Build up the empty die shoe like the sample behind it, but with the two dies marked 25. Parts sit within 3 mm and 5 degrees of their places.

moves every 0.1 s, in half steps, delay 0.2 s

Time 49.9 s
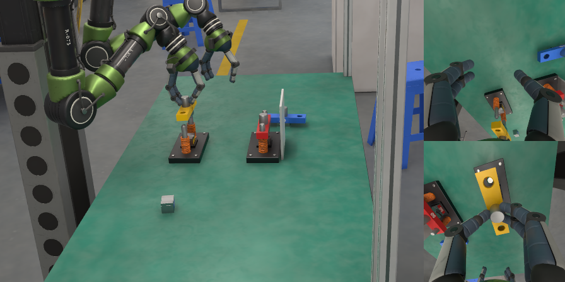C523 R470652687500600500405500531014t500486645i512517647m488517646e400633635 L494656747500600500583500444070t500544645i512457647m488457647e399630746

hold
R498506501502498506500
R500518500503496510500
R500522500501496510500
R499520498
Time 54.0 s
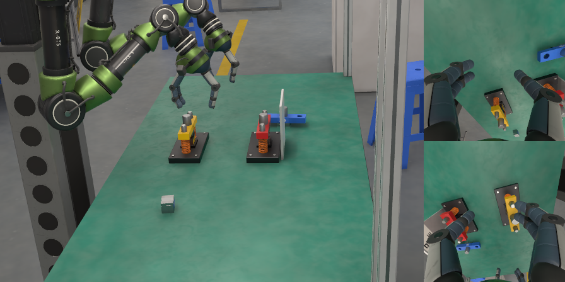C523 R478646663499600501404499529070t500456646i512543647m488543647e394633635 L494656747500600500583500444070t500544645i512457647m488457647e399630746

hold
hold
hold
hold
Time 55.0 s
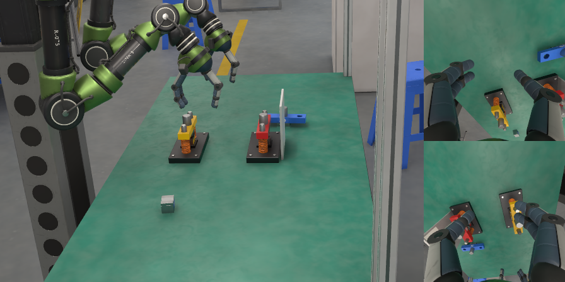C523 R480644659500600500404500529070t500456646i512543647m488543647e394633636 L494656747500600500583500444070t500544645i512457647m488457647e399630746

done
